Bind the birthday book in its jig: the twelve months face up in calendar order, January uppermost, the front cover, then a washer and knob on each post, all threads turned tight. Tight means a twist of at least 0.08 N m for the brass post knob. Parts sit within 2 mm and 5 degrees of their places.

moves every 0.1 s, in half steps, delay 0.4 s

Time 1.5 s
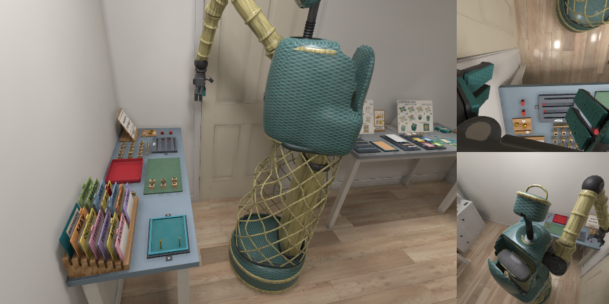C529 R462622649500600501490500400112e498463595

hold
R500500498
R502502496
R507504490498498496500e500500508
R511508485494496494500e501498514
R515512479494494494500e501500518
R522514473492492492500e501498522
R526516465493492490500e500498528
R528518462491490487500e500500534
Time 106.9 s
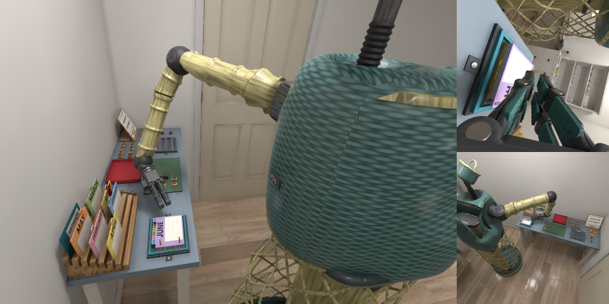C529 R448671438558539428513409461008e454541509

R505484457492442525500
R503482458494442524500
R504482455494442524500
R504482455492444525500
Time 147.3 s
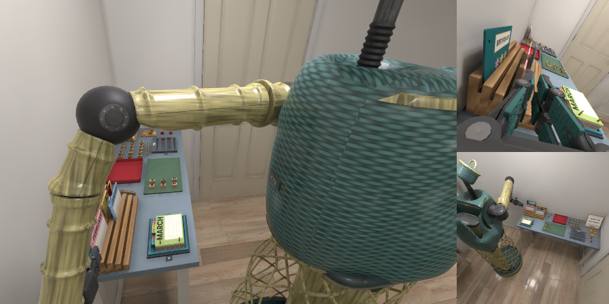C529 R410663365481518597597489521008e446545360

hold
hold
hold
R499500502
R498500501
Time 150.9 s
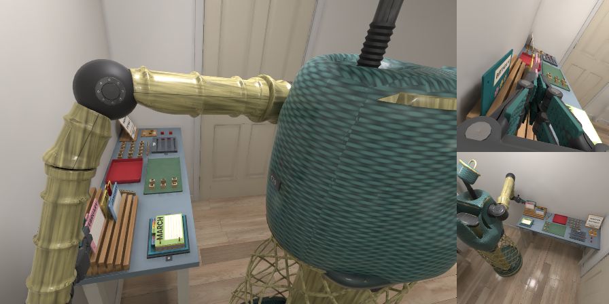C529 R403648373480517596597488522003e444532366

R540506518510500454500
R555534524512498440500e479526522
R562550528513498436500e474540526
R562552528513498434500e475544523
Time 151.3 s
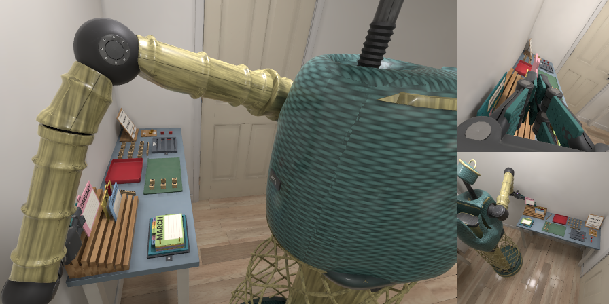C529 R403630373480517596596483523003e447516369

R564552528512498432500e478548519
R566552527514498432500e479550520
R564552528513498436500e483552513
R561554526512498439500e498548484
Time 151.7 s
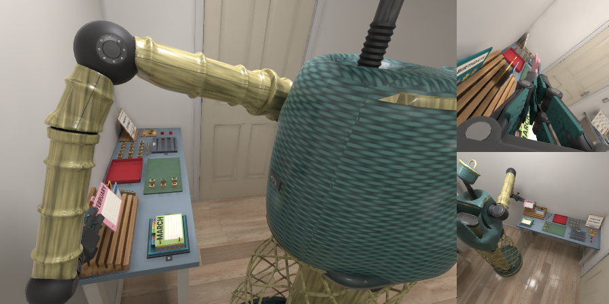C529 R414635378486516598580444521003e443519374

R559554525510500447500e502544479
R561556525509500456500e496552493
R556560524506500469500e491560505
R552564523505500480500e494566500
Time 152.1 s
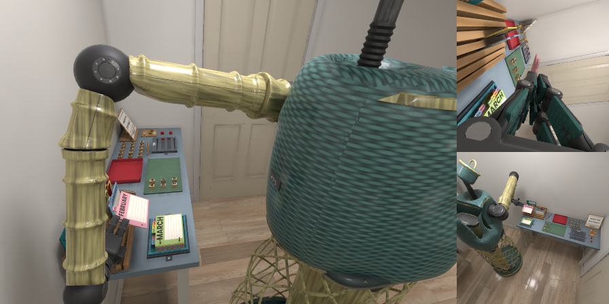C529 R428647384491512599542410515003e439530377

R552564521502500485500e497562497
R551562519501500487500e498562499
R539556514502500491500e500558500
R525546509e501548502
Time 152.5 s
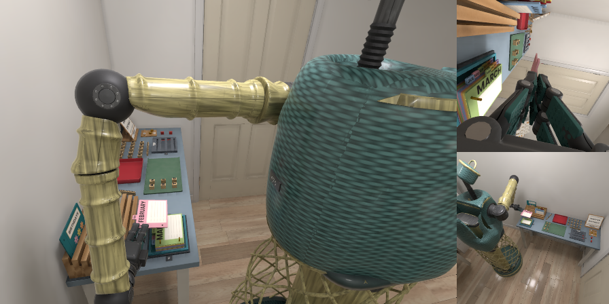C529 R441660390494508600509401508003e439542374

R512532505499500498500e501532502
R504522501499500498500e501520502
R502510499e501510498
hold
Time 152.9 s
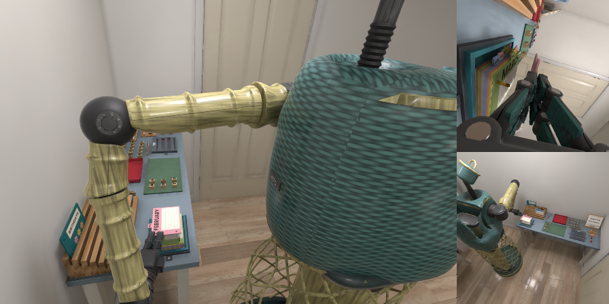C529 R451673394494506600500400506003e438556374

hold
hold
R500502500
hold
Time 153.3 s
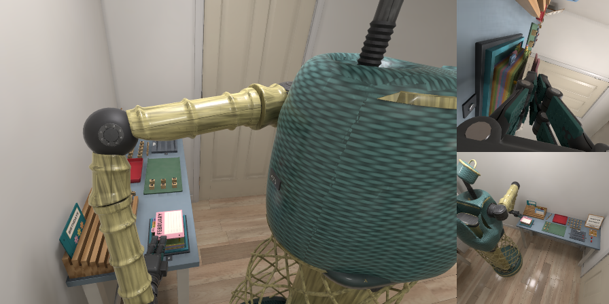C529 R452678394495506600498400506003e438561374

R500506500
R500510500
R500512500
R500512500
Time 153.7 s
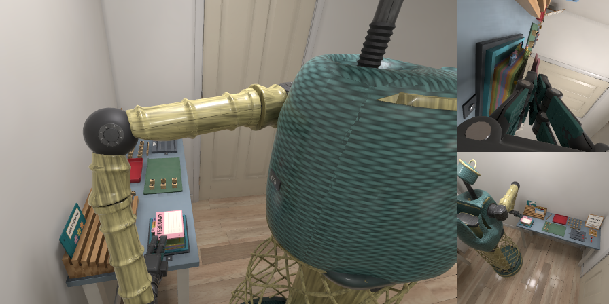C529 R452678394495506600498400506003e438561374

R500508500
R500504500
R500502500
hold
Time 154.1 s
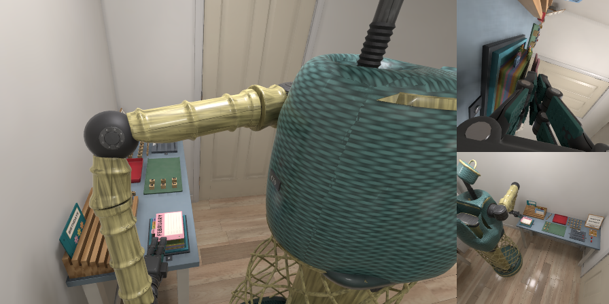C529 R452680394495506600498400506003e439563373

hold
R500498500500500500510
R500496500500500500503
R502496499
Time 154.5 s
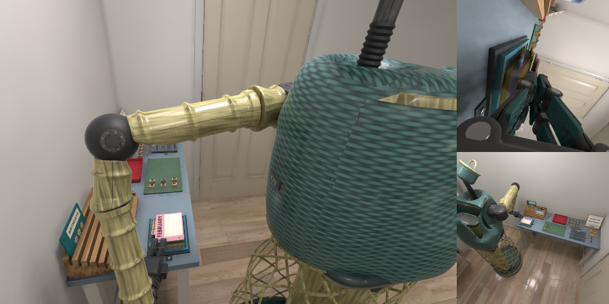C529 R452682394495506600498400506003e439564373

hold
hold
hold
hold
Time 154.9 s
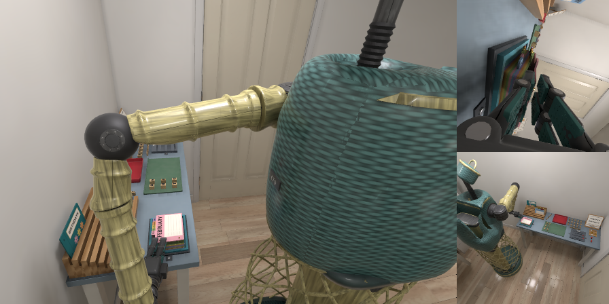C529 R452681394494506600498400506008e439564373

hold
R500498494
R500498485
R504496476498500501500
R509490475493500498500
R518480489482500497500e490458515
R525472508474500495500e478438541
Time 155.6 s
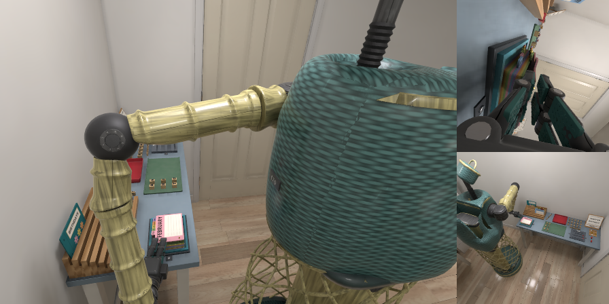C529 R452681393495506600498400506008e439564373

R524476527478500494500
R521486538486500496500
R518500541
R512504536498502501500
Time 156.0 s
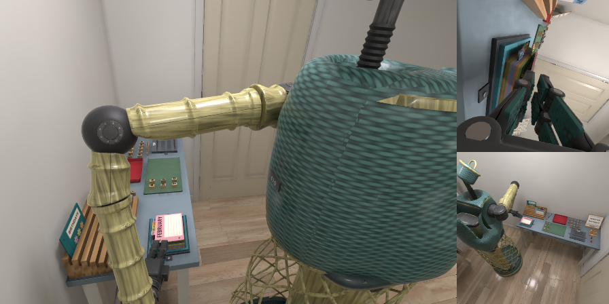C529 R455678390494515599497401515008e439559373

R509510525
R506510513
R502494501
R502476493e498480507
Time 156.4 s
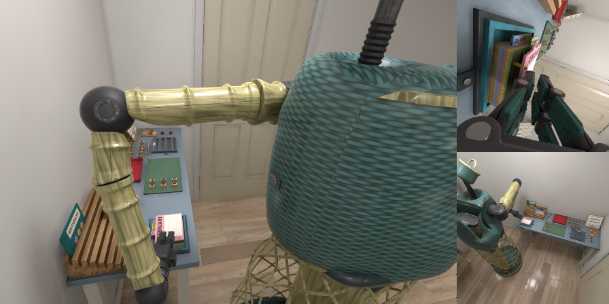C529 R459676398494524597494403524008e436551380

R502474491
R501480496
R499488498
hold
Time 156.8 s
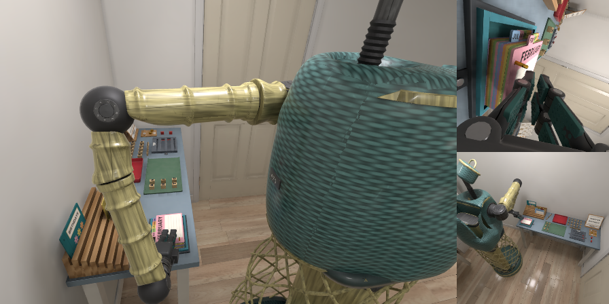C529 R460676400495525597494403524008e435551381

hold
hold
R501480498491506498500
R503458497482516497500
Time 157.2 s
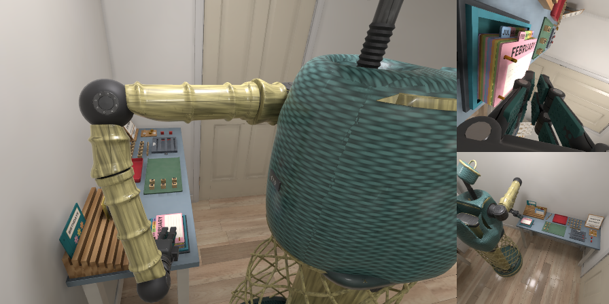C529 R460672399495525597494403525008e435547382

R499440504473528499500e479412597
R496434516467536501500e477404639
R489450534466546505500e482418659
R484476552471552508500e490442665
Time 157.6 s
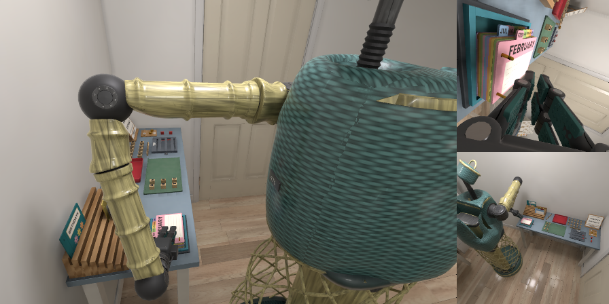C529 R460669399498529596494404529008e434545384

R477492560474556511500e499458673
R477496565475558513500e510470676
R477498565475558513500e522470675
R477498567475556513500e534480675
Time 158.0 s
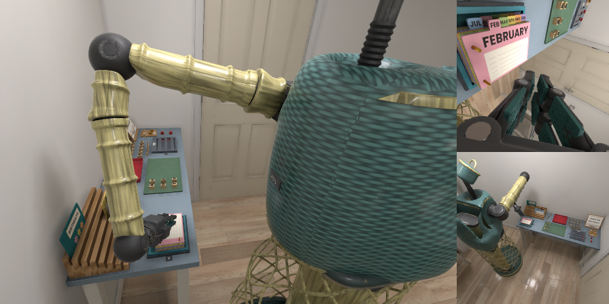C529 R459658404523551583509414550008e430526410

R475498565474552511500e545486670
R472500564474548511500e551472637
R472502562472544510500e552464606
R470502562471542506500e555470599
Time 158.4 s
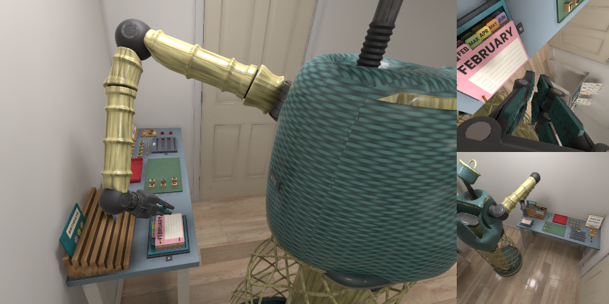C529 R454658418548568556540427555008e432519447

R466504565468538505500e558488604
R461508567464534504500e561500606
R457510570461528503500e555512595
R455512571459524501500e550522582
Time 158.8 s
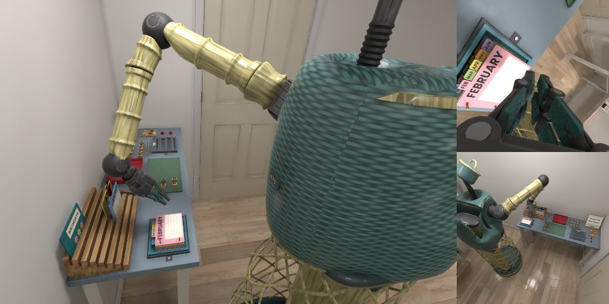C529 R448658432556580521564442550008e443513478

R454512567459520501500e543534573
R452512565459518501500e551560585
R452512567457518502500e560582595
R456514573456520500500
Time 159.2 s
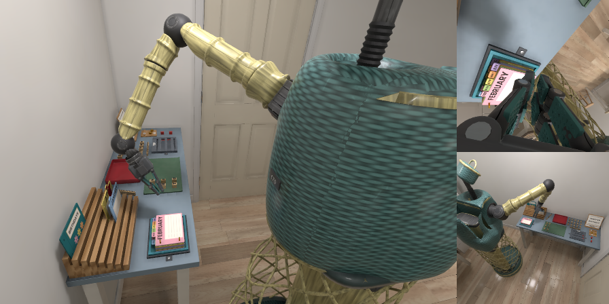C529 R439660448556581484577457547008e456513500

R454512565458518499500
R451510553463518500500
R448508535467518501500
R445506519473518499500
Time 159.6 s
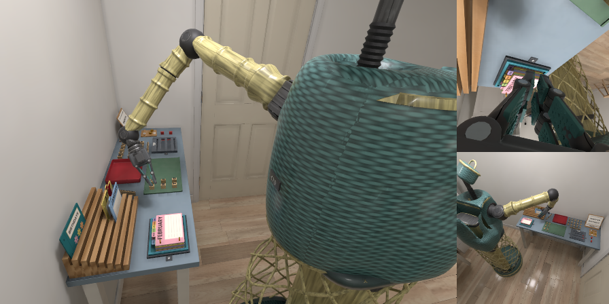C529 R428663462550571451584473547008e467525519

R443506503477518500500
R439506488481516499500
R437504474487516497500
R433502461491516496500
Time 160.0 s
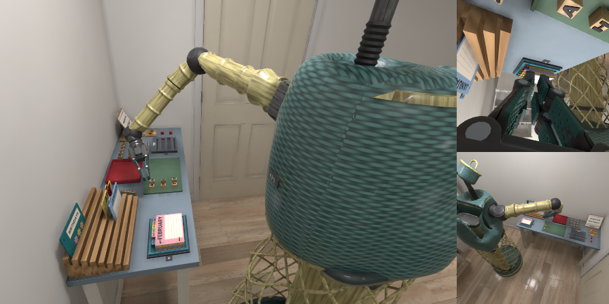C529 R417665474542554427590485541008e473542528

R436504458491514496500
R441504460491512498500
R456504471495510497500
R471502479498508499500
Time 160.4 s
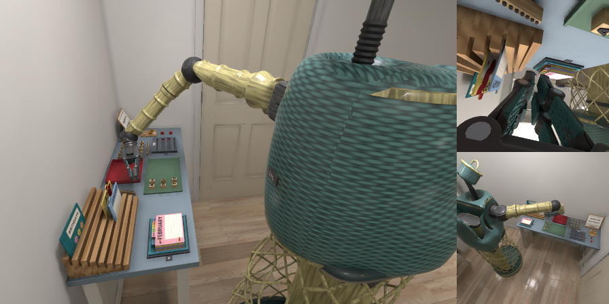C529 R403667473533543416594488531008e468551524

R488502487
hold
hold
hold
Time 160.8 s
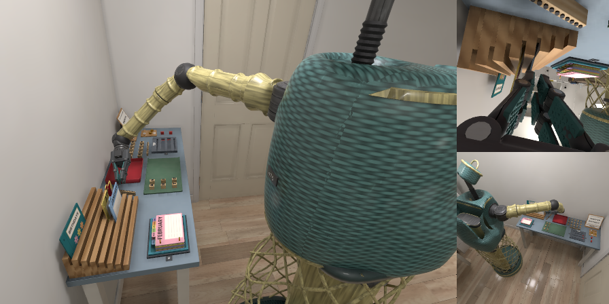C529 R391667467527538412596488524008e461557517

hold
hold
R500504508
R502502506
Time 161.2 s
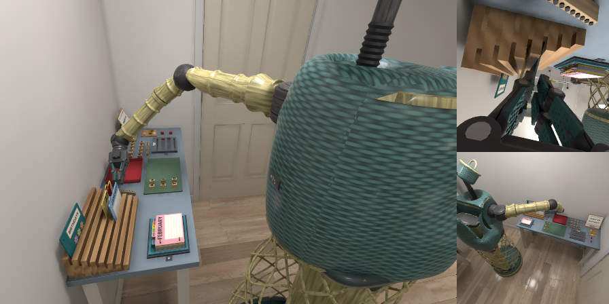C529 R390667465526538411597488523008e460559516

R502500501
R503498497500500500500
hold
R500498494
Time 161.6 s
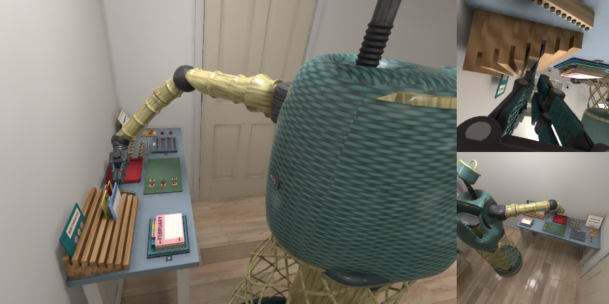C529 R390668467526538411597488523008e460560516

hold
R501500496
R504502491
R505504482
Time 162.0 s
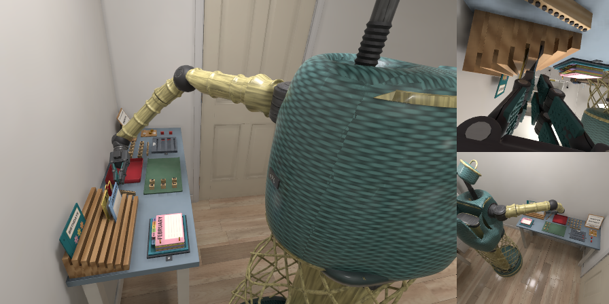C529 R390668468526537411597488523008e460560516

R508508475
R508512475
R509510475
R508506475
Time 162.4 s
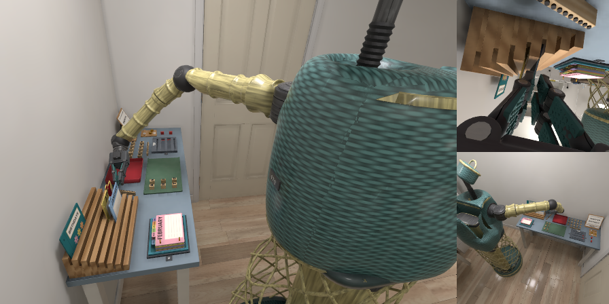C529 R390668465526538411597488523008e460560516

R505504482
R503502487
hold
hold
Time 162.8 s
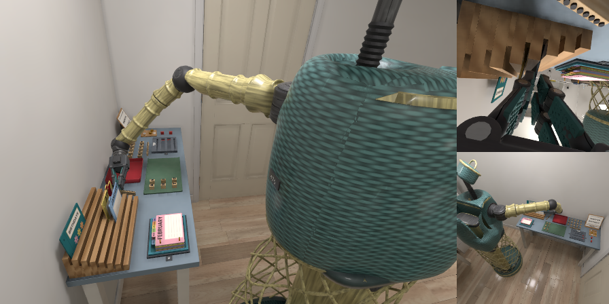C529 R392671460526537411597488523008e459561515

R502500499500500500492
hold
R501498498
hold
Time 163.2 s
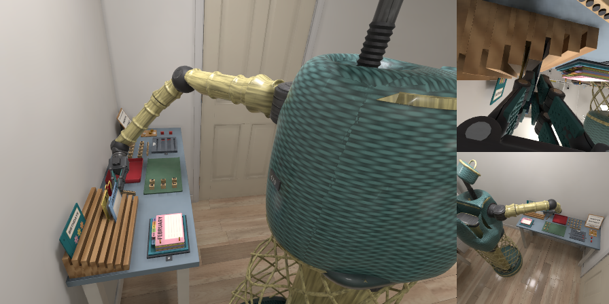C529 R392671458526538411597488523008e459561515

hold
hold
hold
hold
R501496496
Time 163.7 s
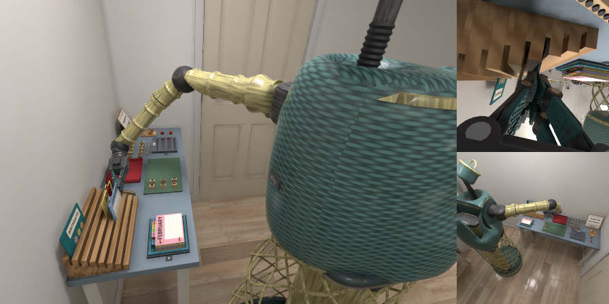C529 R392671458526538411597488523002e459561515

R502494493
R502494491
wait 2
R500496500
R499486498
